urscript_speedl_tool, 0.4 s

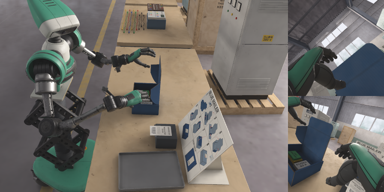R -2 821 1151, 32 78 54, 75 -56 35, 75, tips 15 2 125, 21 91 126, 3 92 125, -12 93 122, -28 94 108. L 66 720 1434, 94 34 -3, -34 93 13, 72, tips 15 -3 125, 21 -91 126, 4 -91 126, -12 -91 122, -28 -92 108. Base. Camera 1012, 2 56 83, 100 -4 0

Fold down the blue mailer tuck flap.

speedl(in_tool([0.000, 0.000, 0.000, 0.00, 0.00, 0.00]), a=5) # right
rq_move(57) # right
set_thumb([0.000, 0.000, 0.000]) # right
set_index([0.000, 0.000, 0.000]) # right
set_middle([0.000, 0.000, 0.000]) # right
set_ring([0.000, 0.000, 0.000]) # right
set_little([0.000, 0.000, 0.000]) # right
speedl(in_tool([0.053, 0.011, 0.149, 0.06, -0.04, 0.02]), a=5) # left
rq_move(1) # left
set_thumb([0.000, 0.020, -0.002]) # left
set_index([0.000, -0.021, -0.002]) # left
set_middle([0.000, -0.022, 0.000]) # left
set_ring([0.000, -0.021, 0.000]) # left
set_little([0.001, -0.016, -0.009]) # left
set_base([0.000, 0.000, 0.000])
